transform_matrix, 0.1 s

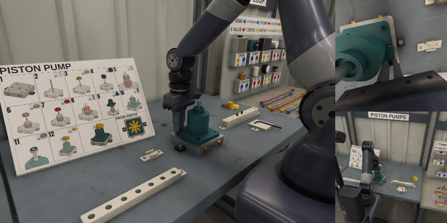R 452 51 55, 0 0 -100, -11 99 0, 13. Base. Camera -19 519 352, 70 -62 -34, -66 -75 1
matrix: -0.994 -0.111 -0.002 0.452 -0.111 0.994 0.000 0.051 0.002 0.000 -1.000 0.055; gripper: 0.013
base: 0.000 0.000 0.000

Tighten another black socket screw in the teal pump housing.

matrix: -0.845 -0.535 -0.003 0.451 -0.535 0.845 -0.002 0.053 0.003 0.000 -1.000 0.055; gripper: 0.023
